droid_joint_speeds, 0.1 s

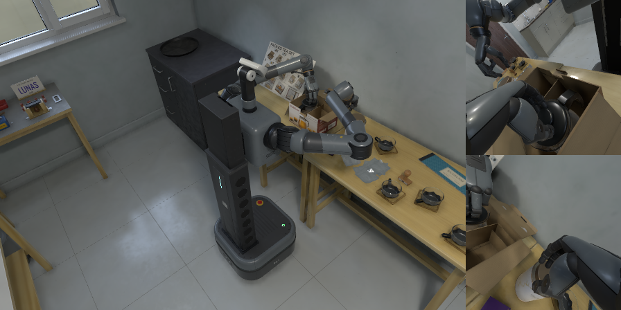R joints 68 78 -59 128 65 -68 58, 565 -149 954, 0 0 -100, 97 22 0, 35, tips 17 21 124, 26 73 125, 6 73 125, -13 40 67. L joints 58 47 -37 88 105 -93 -61, 573 122 890, 0 1 -100, 34 94 1, 35, tips 17 -22 124, 26 -72 125, 6 -74 125, -14 -43 57. Torso joints 535. Base. Camera -653 -1007 2055, 36 63 -69, 80 -58 -11

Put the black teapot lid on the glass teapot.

[0.00, 0.00, 0.00, 0.00, 0.00, 0.00, 0.00, 0.63, 0.000, 0.000, 0.000, 0.000, 0.000, 0.000, 0.000, 0.000, 0.000, 0.000, 0.000, 0.000, -0.04, 0.02, 0.00, 0.09, 0.00, 0.03, 0.05, 0.79, 0.000, 0.000, 0.000, 0.000, 0.000, 0.000, 0.000, 0.000, 0.000, 0.000, 0.000, 0.000, 0.000, 0.000, 0.000, 0.00]
